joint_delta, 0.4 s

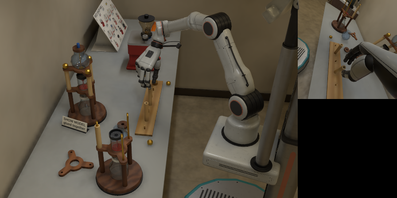R joints 32 32 86 9 92 -149, 585 -181 156, 0 0 -100, 24 97 0, 34, tips 21 39 177, 34 94 178, 9 94 178, -14 57 94, -31 55 84. Torso joints 471. Base. Camera -57 1322 1244, 32 -74 -59, -92 -39 -1

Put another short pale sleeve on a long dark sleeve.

R498496505502496502499t500501500m500499500r500500500l501501499 B500500500
